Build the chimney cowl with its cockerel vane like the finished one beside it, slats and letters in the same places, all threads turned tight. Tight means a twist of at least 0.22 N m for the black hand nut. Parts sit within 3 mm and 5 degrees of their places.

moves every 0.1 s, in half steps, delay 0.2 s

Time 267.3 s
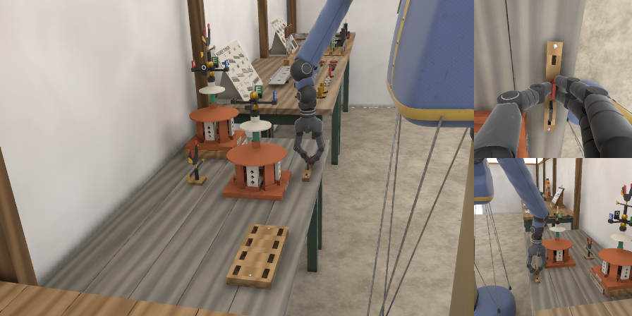C522 R559683694503600498597496474001t500488676i515512678m485512678e610515745

R498466496e539510502
R492442498e556510502
R475422500e552500504
R454412504e524486503
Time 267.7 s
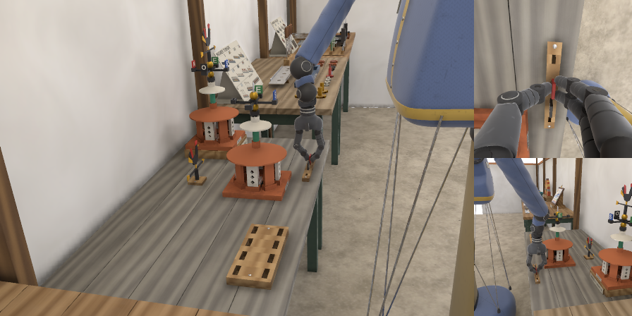C522 R559680694503600498597496474001t500488676i515512678m485512678e615516745

R437412504
R423412504
R420416504
R420418504
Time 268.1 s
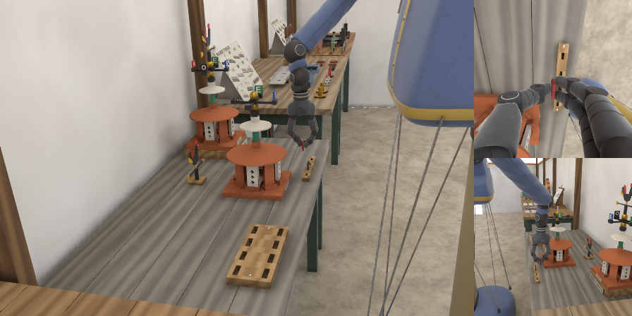C522 R551663695503600498597497475001t500488676i515512678m485512678e621514746

R420418504
R420420504
R419420505e448470491
R421422501e446468492
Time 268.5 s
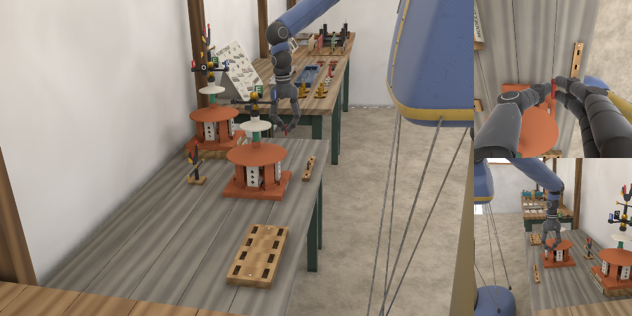C522 R534646696503600498597496475001t500488676i515512678m485512678e614509745

R420420499e442468488
R423422496
R421420492
R422418485
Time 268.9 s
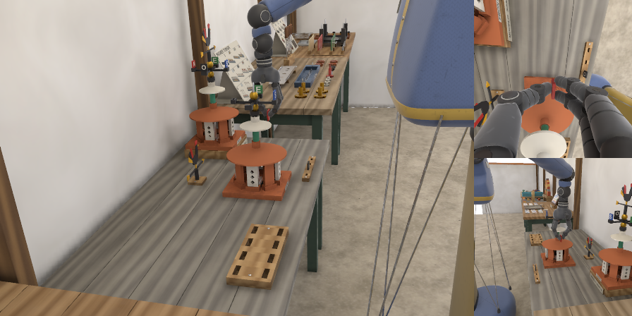C522 R517630697503600498597496475001t500488676i515512678m485512678e603503743

R425420478
R433420463e440464480
R441422448e438458476
R454426430e437440470
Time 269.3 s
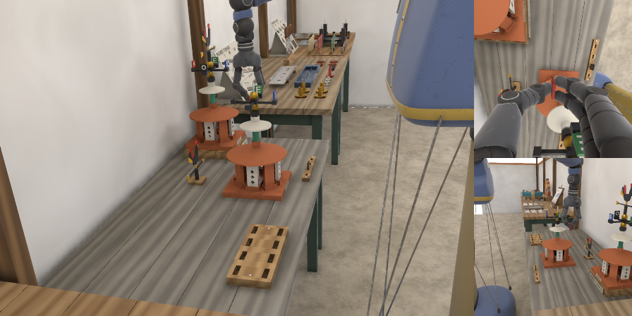C522 R501613695503600498597496475001t500488676i515512678m485512678e591496740

R468432418e438426465
R478438407e446428465
R486450405e449452468
R494476417e455480474
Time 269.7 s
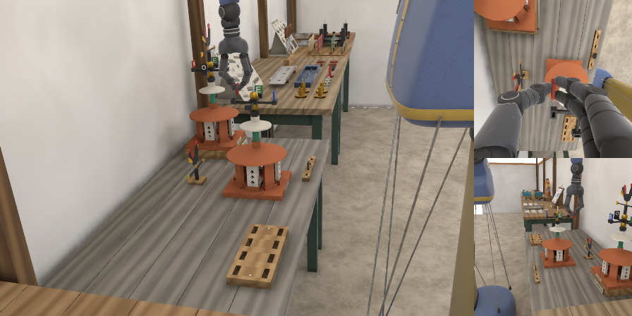C522 R490598682503600498597496475001t500488676i515512678m485512678e577483734

R498498436e467498484
R501516463e480508492
R501524486
R503516496
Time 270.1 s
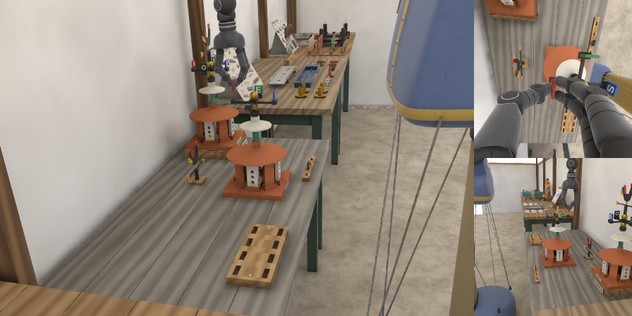C522 R488593665504600499597496475001t500488676i515512678m485512678e568476728

hold
R503496496
hold
hold
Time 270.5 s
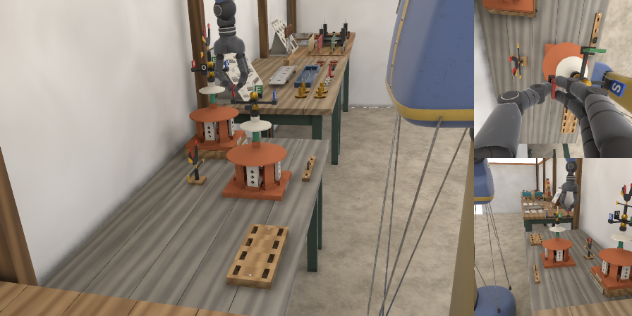C522 R488597663504600498597496475001t500488676i515512678m485512678e566477727

hold
R499498498
R497502499499502498500
R497504499498504496500
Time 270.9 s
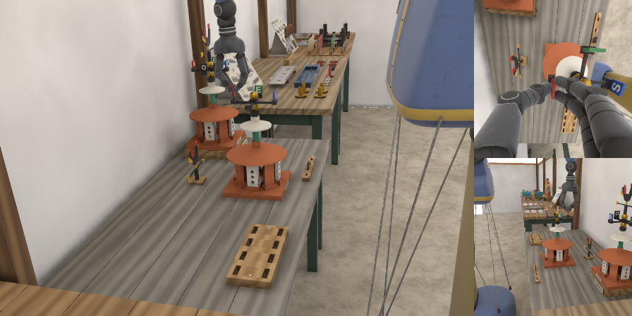C522 R488597663504600498597496475001t500488676i515512678m485512678e566478727

R497506499
R499506498
R504508498
R504508498
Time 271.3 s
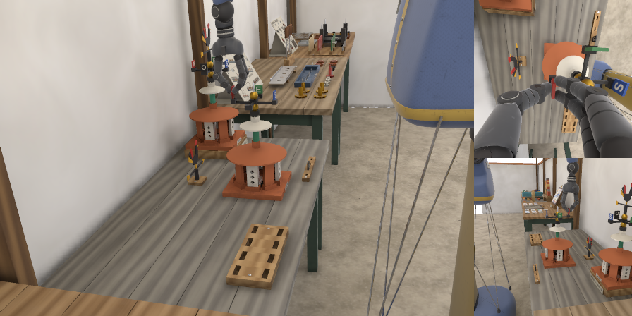C522 R487598663505600497596494473001t500488676i515512678m485512678e565478727

R503508496
R501506497
R501504497
R503502496
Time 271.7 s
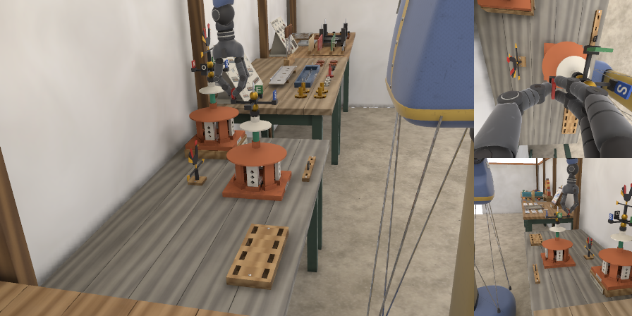C522 R487600663505600497596494473001t500488676i515512678m485512678e564479727

hold
hold
hold
hold
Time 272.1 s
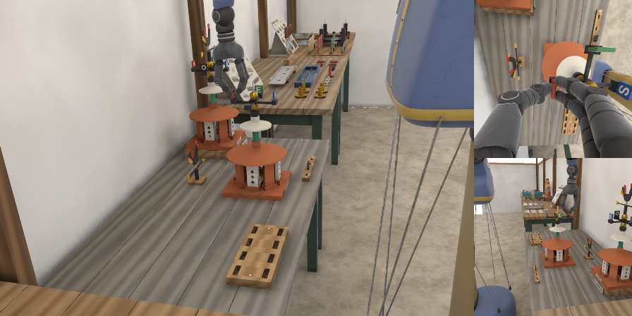C522 R487601663505600497596494473001t500488676i515512678m485512678e564480727

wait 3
Rt500505498i500496499m500497499
Rt500499500i500499500m500499500
Rt500498500i500501500m500501500
R501492497t500497500i500503500m500503500
R501482497t500497500i500504500m500504500
R503468496t500492500i500508500m500508500
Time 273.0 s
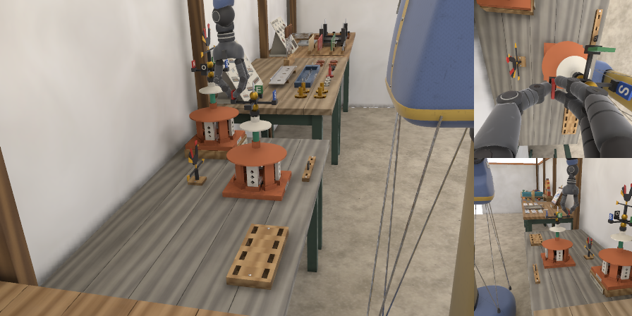C522 R487601663505600497596494473004t500486676i515512678m485512678e564480727

R505452502
R507442512e520476503
R515454537e537484514
R526476566i500501500m500501500e554502526
